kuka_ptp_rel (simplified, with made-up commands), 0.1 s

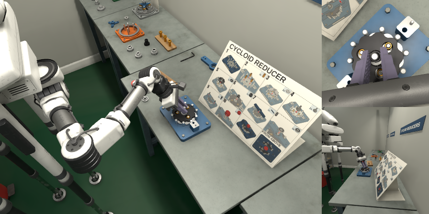R joints 87 98 -88 127 65 -76 -105, 699 -206 72, 48 -27 -84, -49 -87 0, 18. Torso joints 595. Base. Camera 411 -754 846, 21 60 -77, 90 -42 -9

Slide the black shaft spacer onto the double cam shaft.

PTP_REL {A1 0.05, A2 -0.13, A3 -0.23, A4 0.04, A5 -0.26, A6 0.11, A7 0.04}
GRIP(9.5)
